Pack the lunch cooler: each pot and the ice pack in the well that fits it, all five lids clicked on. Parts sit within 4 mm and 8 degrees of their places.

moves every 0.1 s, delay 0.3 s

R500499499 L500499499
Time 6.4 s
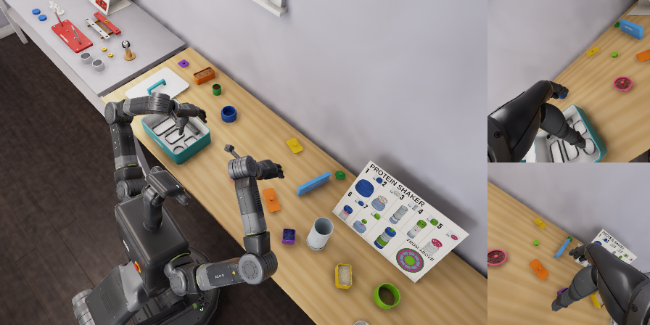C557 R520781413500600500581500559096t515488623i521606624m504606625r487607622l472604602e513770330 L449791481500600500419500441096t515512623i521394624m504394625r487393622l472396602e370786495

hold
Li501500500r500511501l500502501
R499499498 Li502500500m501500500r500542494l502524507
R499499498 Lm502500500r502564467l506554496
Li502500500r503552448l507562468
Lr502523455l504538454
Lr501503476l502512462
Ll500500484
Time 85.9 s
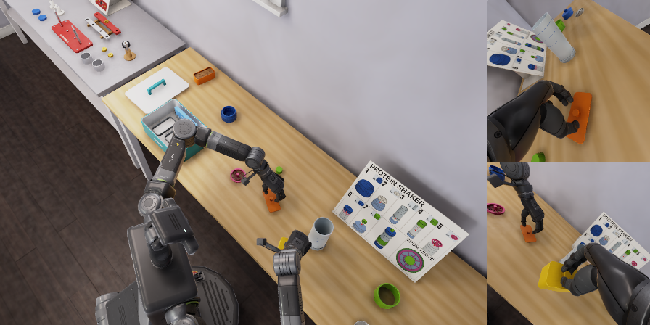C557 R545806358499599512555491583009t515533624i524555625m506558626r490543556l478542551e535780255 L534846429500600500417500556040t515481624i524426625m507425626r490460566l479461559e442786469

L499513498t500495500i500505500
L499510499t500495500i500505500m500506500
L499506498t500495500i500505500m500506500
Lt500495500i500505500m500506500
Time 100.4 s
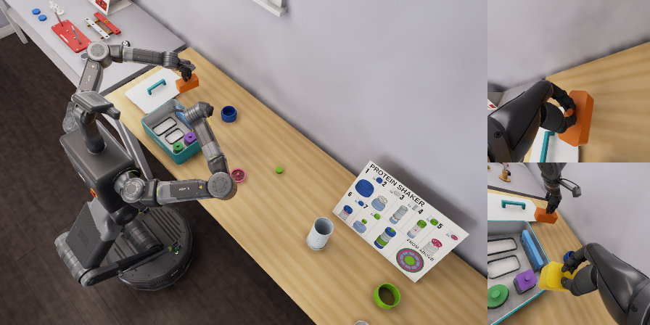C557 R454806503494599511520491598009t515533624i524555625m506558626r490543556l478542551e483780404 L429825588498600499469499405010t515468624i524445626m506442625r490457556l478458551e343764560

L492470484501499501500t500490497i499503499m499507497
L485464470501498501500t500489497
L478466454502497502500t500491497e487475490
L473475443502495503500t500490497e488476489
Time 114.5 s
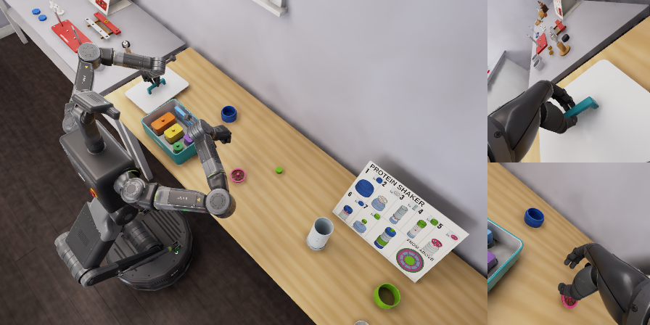C557 R476818480500600500573500568040t515519625i524574625m506574625r490540566l478539559e482783388 L384842596499600500572500430014t515469625i524441625m506441626r490460561l479460555e328770564

L510451474499518500500e491478490
L513460468499522500500e491483492
L516469464499526500500r499499499l500499499e493486493
L516480461499528500500e495490494
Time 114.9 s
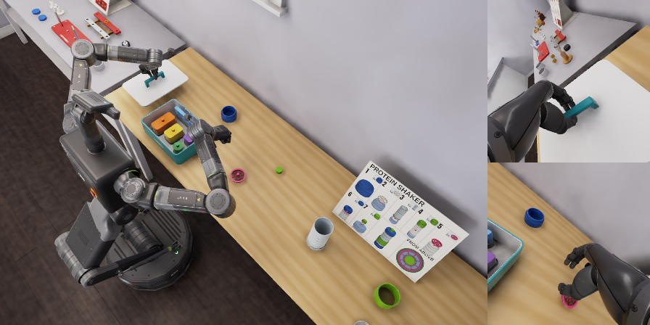C557 R476818480500600500573500568040t515519625i524574625m506574625r490540566l478539559e482783388 L385825592500600500565500424013t515469624i524441625m507441625r491459558l479460553e325762561

L517486460499529501500e496492495
L517489460498529501500r500499499l500500499e498493496
L518491459498529501500e500494497
L517492459499529500500e502495497
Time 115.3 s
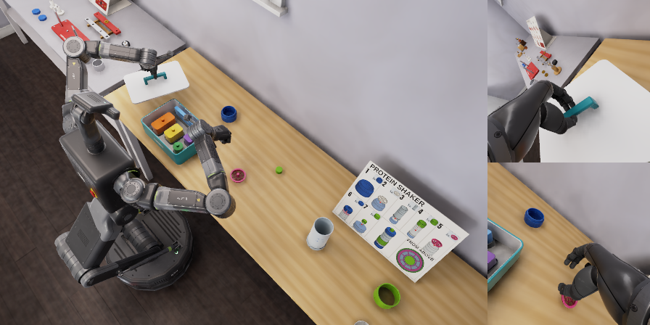C557 R476818480500600500573500568040t515519625i524574625m506574625r490540566l478539559e482784388 L392812576499600499529499404013t515469624i524441625m507441625r490458556l478459552e321756557

L517492459499529500500e502496498
L517492459499529501500e504495498
L517494459498529501500e506496498
L517496459498529501500e507497498
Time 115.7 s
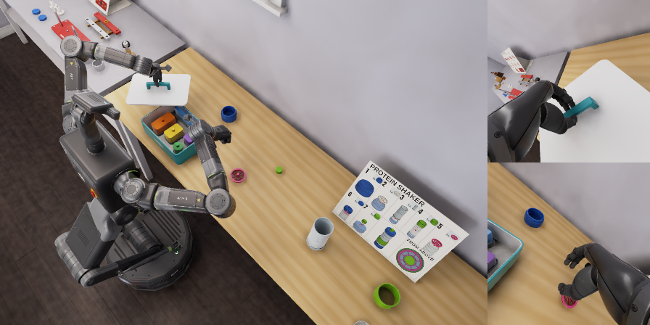C557 R476818480500600500573500568040t515519625i524574625m506574625r490540566l478539559e482783388 L400809560497600498488498401013t515469624i524441625m507441625r490457556l478459551e322753556

L517499460499529501500e510499499
L515505464500526501500e512500500
L512511471499521500500e511503502
L508515480499514500500
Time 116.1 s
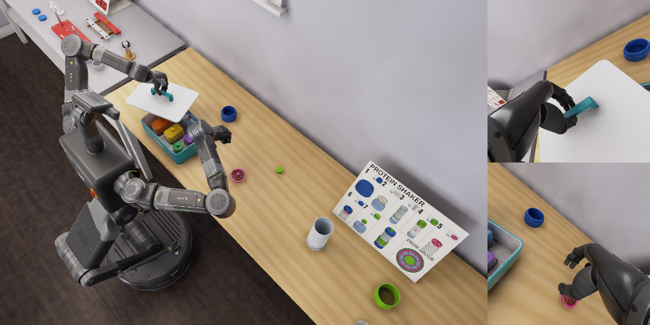C557 R476818480500600500573500568040t515519625i524574625m506574625r490540566l478539559e482783388 L406807545494600498453496412013t515469624i524441625m507441625r490457556l478459551e324752556

L503514490499507500500
L500510496
hold
L499499500500500499500
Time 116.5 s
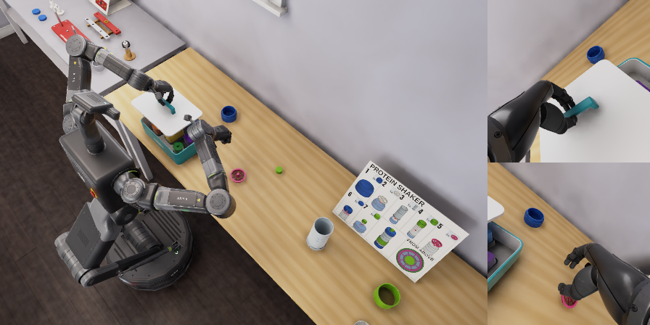C557 R476818480500600500573500568040t515519625i524574625m506574625r490540566l478539559e482783388 L412811533493600500429495430013t515469624i524441625m507441625r490457556l478459551e329753556

hold
hold
hold
hold
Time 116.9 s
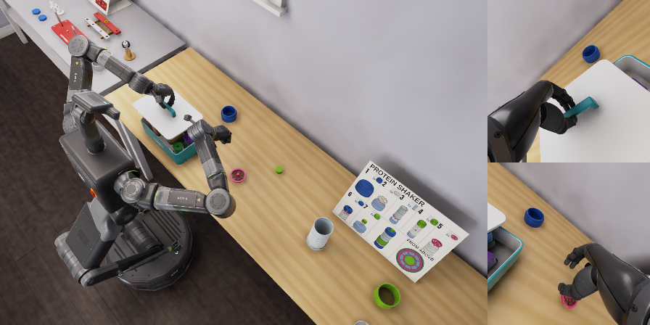C557 R476818480500600500573500568040t515519625i524574625m506574625r490540566l478539559e482783388 L412814532493600500427495432013t515469624i524441625m507441625r490457556l478459551e330754557

hold
L498499500
hold
hold
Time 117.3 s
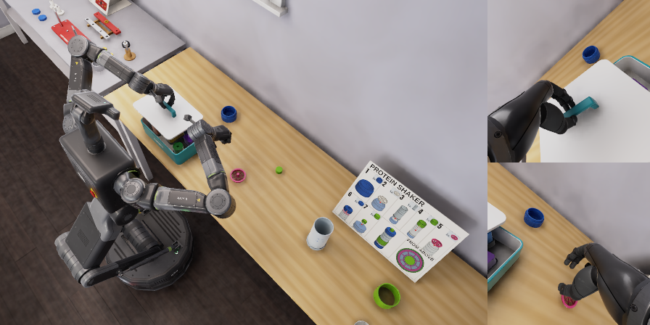C557 R476818480500600500573500568040t515519625i524574625m506574625r490540566l478539559e482783388 L412814532493600500427495432013t515469624i524441625m507441625r490457556l478459551e330754557

hold
L502499493
L507500485500500501500
L512502473
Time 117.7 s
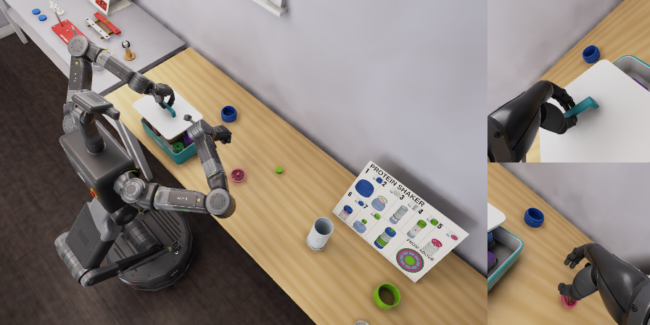C557 R476818480500600500573500568040t515519625i524574625m506574625r490540566l478539559e482783388 L412814532493600500427495432013t515469624i524441625m507441625r490457556l478459551e330754557

L516504467501501501500e536487486
L513506472
L508507482
L502508492
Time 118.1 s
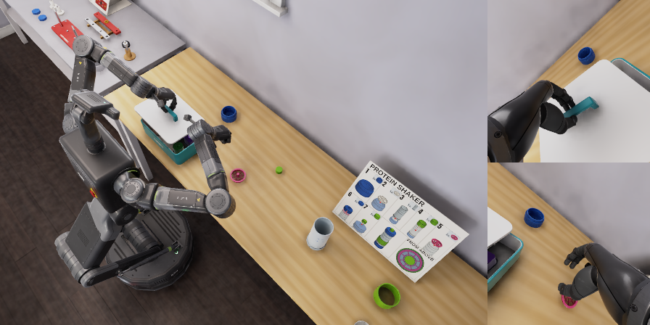C557 R476818480500600500573500568040t515519625i524574625m506574625r490540566l478539559e482783388 L417816523492600500427494432013t515469624i524441625m507441625r490457556l478459551e340751554

L499508498
L500506499
L502502497
L501501498499500499500
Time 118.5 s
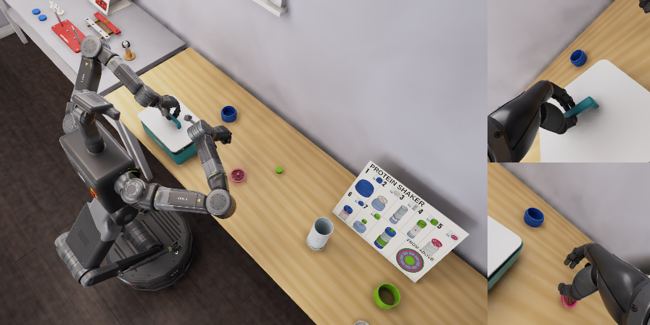C557 R476818480500600500573500568040t515519625i524574625m506574625r490540566l478539559e482783388 L419819518492600501427495432013t515469624i524441625m507441625r490457556l478459551e346750552

L499502501498500498500
L500502504498500498500
L502502506
L500503503502500497500
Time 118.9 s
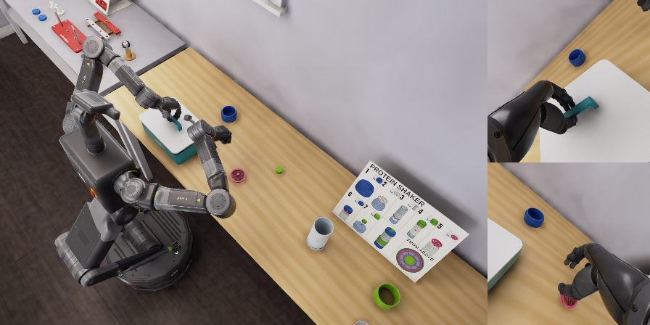C557 R476818480500600500573500568040t515519625i524574625m506574625r490540566l478539559e482783388 L420821518493600499427494432013t515469624i524441625m507441625r490457556l478459551e347752552

L496505499504500495500
L495503498504500496500
L497501499
hold
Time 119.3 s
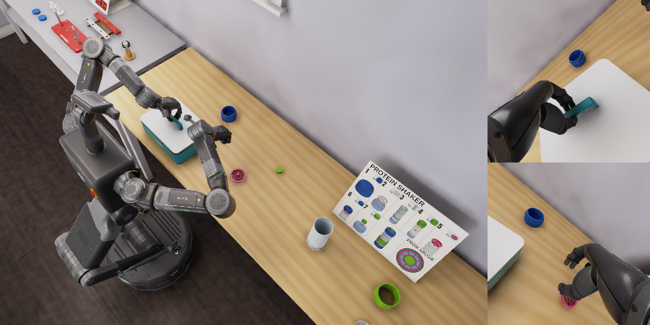C557 R476818480500600500573500568040t515519625i524574625m506574625r490540566l478539559e482783388 L420823519496600500427497432014t515470624i524442625m507442625r490457556l478459551e346753553

hold
L498503500t501479494i499508497m499509496r500500501l501500501
L498507500t502469488i498513495m499514493e503501499
L498511500t503467487i498514495m499515493e505502499
L498514500r500499500
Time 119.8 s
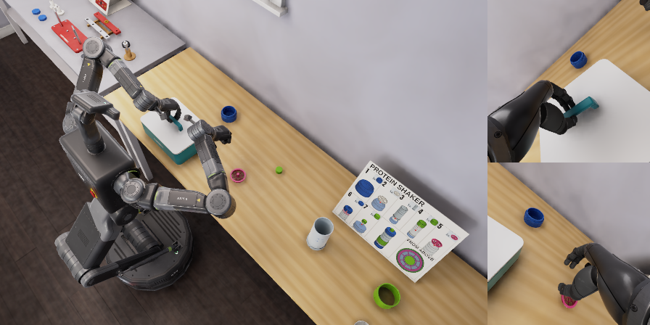C557 R476818480500600500573500568040t515519625i524574625m506574625r490540566l478539559e482783388 L420824519498600503426501432013t515470624i524441625m507442625r490457556l478459551e347753553

L498515500t504468486i497514494l500500499
L498515500
hold
L498512501
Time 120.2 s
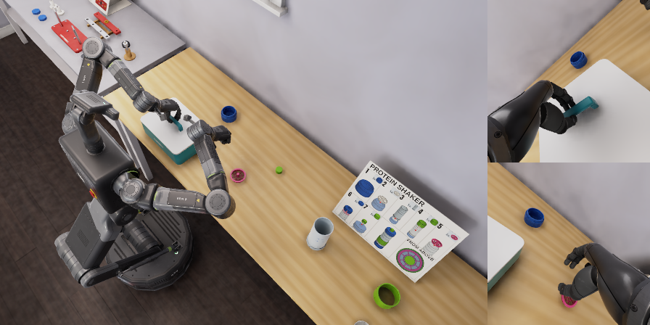C557 R476818480500600501573499568040t515519625i524574625m506574625r490540566l478539559e482783388 L420824519500600503427502432012t515469624i525442625m507442625r490457557l479459552e347752553

L498507501
L498501500
L498497500
L498494500
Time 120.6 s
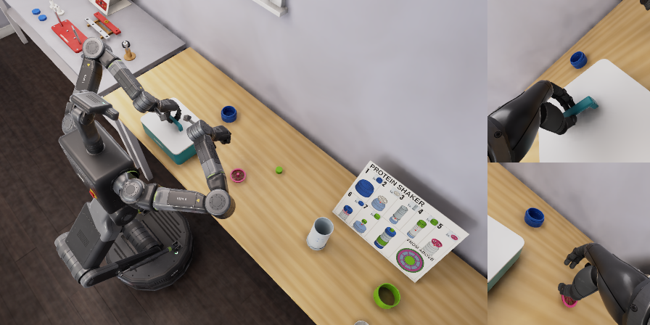C557 R476818480500600501573500568040t515519625i524574625m506574625r490540566l478539559e482783388 L420824519499600503427502432012t515469624i524442624m507442625r490457556l478459551e347753553

L498493500
hold
hold
hold
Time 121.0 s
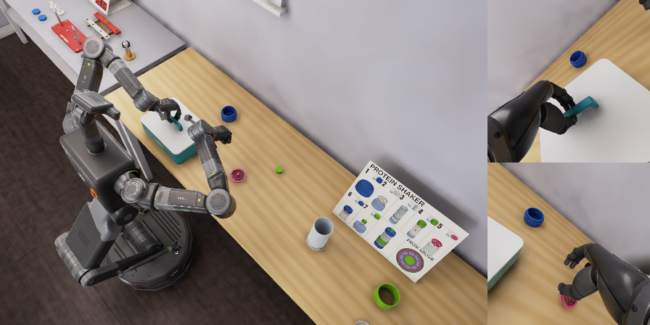C557 R476818480500600500573500568040t515519625i524574625m506574625r490540566l478539559e482783388 L420824519498600503426500432012t515468624i524441625m507441625r490457556l478459551e347752553

L498497500t502476491i497512496m498512494r500500499
L499498500t500492498i499504499m499504498r500500499
Lt500501500i500499500m500499500r500500501
L498497500t500501500m501499500r500500501
L498494500t500501500i500498500m501498500
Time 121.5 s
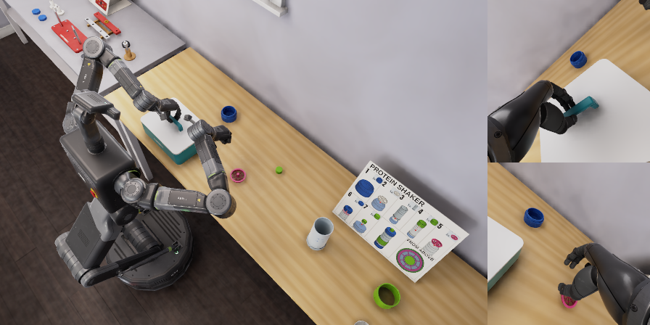C557 R476818480500600500573500568040t515519625i524574625m506574625r490540566l478539559e482783388 L420824519498600503426501432012t515468624i524441625m507441626r490457556l478459551e347752553

L498491500t500502500i500498500m500498500
L499486500t500505499i500494499m500493499r500501501l500501501
L499480500t500509500i500489500m499488500r500502504l500501503
L499469500t500513500i500485500m499485499r500500504e489487493
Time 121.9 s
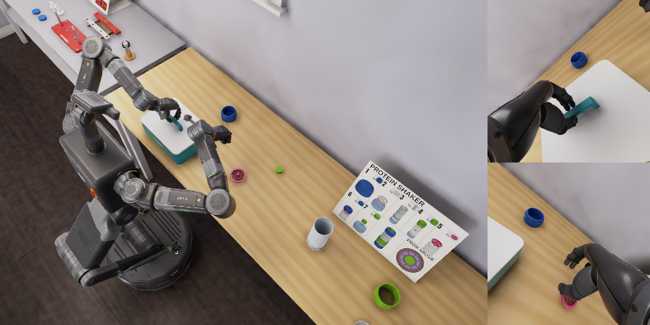C557 R476818480500600500573500568040t515519625i524574625m506574625r490540566l478539559e482783388 L420822519499600503426501432017t515471624i524439625m508439626r490457557l478459551e346752553

L498460500t500516501i500483501m499483500r499500504l501501506e486484491
L498454500t500514500i500485500m500485500r499500504l500500504e485484491
L498455500r500501502l500500503
L499466499m500496500r500500502l500500502
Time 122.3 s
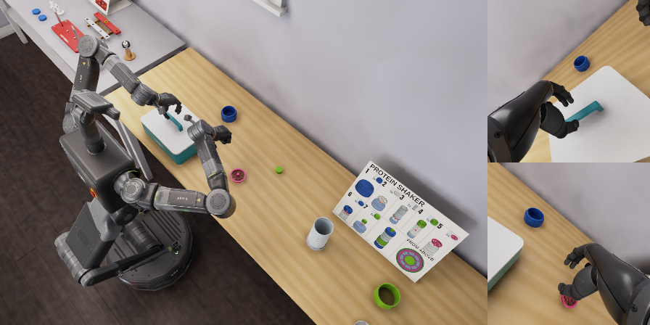C557 R476818480500600500573500568040t515519625i524574625m506574625r490540566l478539559e482783388 L420813519498600503427501432041t515481624i524426625m507425625r490458560l478460554e343749551

L499478500r500500502
L499490500
L499496500r500501501l501500501
Lr500501501
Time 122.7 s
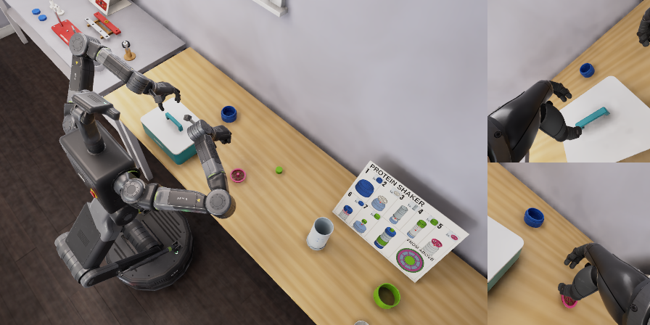C557 R476818480500600500573500568040t515519625i524574625m506574625r490540566l478539559e482783388 L420797519498600503426501432064t515493624i524414625m507413626r490458564l478460558e338743548

hold
Lr500501501l500501501
hold
hold
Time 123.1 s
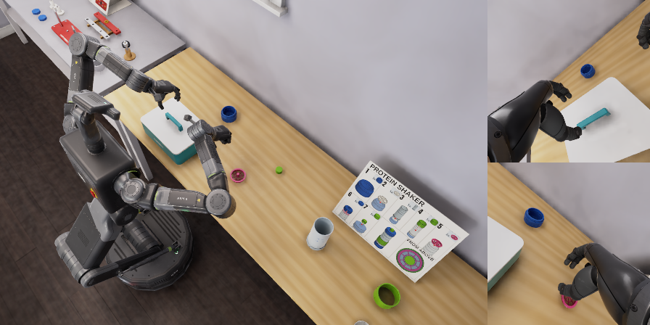C557 R476818480500600500573500568040t515519625i524574625m506574625r490540566l478539559e482783388 L420795519498600503426500432065t515493624i524413625m507413626r490459565l479460559e338743548

hold
hold
hold
hold
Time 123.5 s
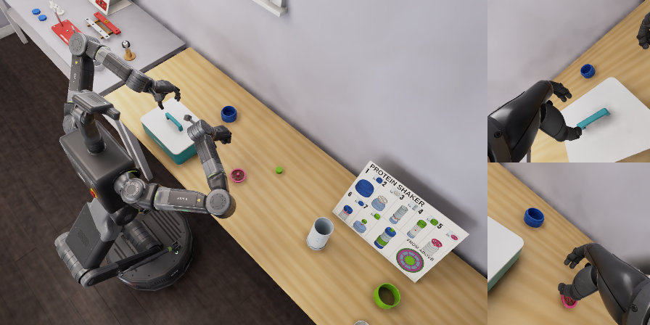C557 R476818480500600500573500568040t515519625i524574625m506574625r490540566l478539559e482783388 L420795519498600503426501432065t515493624i524413625m507413626r490460566l478461560e338743548

hold
hold
hold
hold
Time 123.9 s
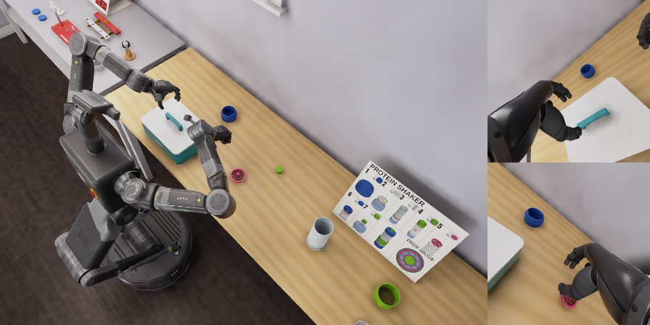C557 R476818480500600500573500568040t515519625i524574625m506574625r490540566l478539559e482783388 L420795519498600503426501432065t515493624i524413625m507413626r490460566l478461560e338743548

done
